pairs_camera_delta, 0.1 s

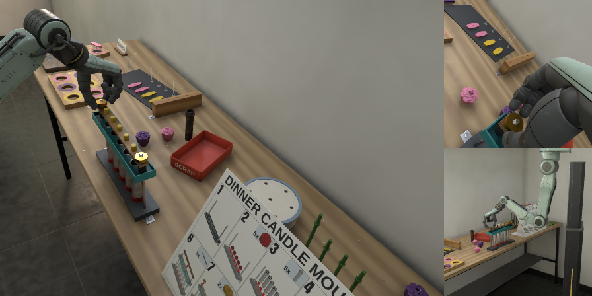R -344 -136 897, -10 78 62, 52 -49 70, 32, tips 19 30 148, 31 81 150, 8 82 150, -14 48 80. Base. Camera 689, 11 -78 -61

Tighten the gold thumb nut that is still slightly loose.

position x=-1 y=+0 z=+0 rotation rx=+0.1 ry=-0.2 rz=+0.3 grip=-1 thumb thumb_x=+0 thumb_y=-1 thumb_z=+0 index index_x=+0 index_y=+1 index_z=+0 middle middle_x=+0 middle_y=+0 middle_z=+0 ring ring_x=+0 ring_y=+0 ring_z=+0 | base forward=+0 left=+0 turn_left=+0.0
